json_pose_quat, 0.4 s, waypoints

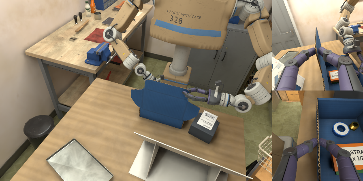R 280 -12 58, 5 78 -63, 100 -6 0, 0, tips 0 -6 145, 0 7 146. L 444 83 278, -1 -100 -7, -99 2 -16, 1, tips 0 8 147, 0 -9 147. Base. Camera 1150 59 887, -70 -22 -68, -33 94 4
{"right": {"position": [0.280, -0.012, 0.058], "rotation": [0.295, -0.656, -0.619, -0.315], "gripper": 0.000, "thumb": [0.000, -0.006, 0.145], "index": [0.000, 0.007, 0.146]}, "left": {"position": [0.444, 0.083, 0.278], "rotation": [0.443, 0.471, -0.559, 0.518], "gripper": 0.001, "thumb": [0.000, 0.008, 0.147], "index": [0.000, -0.009, 0.147]}, "base": [0.000, 0.000, 0.000]}

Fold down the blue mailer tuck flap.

{"right": {"position": [0.280, -0.013, 0.059], "rotation": [0.293, -0.658, -0.619, -0.313], "thumb": [0.000, 0.008, 0.138], "index": [0.000, -0.015, 0.134]}, "left": {"position": [0.451, 0.083, 0.276], "rotation": [0.399, 0.427, -0.596, 0.550], "gripper": 0.000, "thumb": [0.000, -0.008, 0.138], "index": [0.000, 0.016, 0.133]}, "base": [0.000, 0.000, -0.001]}
